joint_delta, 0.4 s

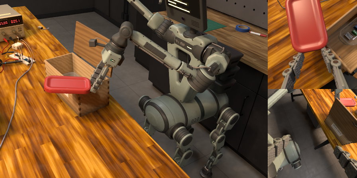R joints 138 52 -60 110 -48 97 29, 307 -103 371, 40 50 -77, 81 -58 4, 116. L joints 100 32 -65 69 -100 93 15, 726 175 178, 45 -19 -88, -36 -93 2, 49. Torso joints 295. Camera 1111 1020 752, -47 -70 -54, -85 53 5

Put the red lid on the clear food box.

L486475525466558488335490
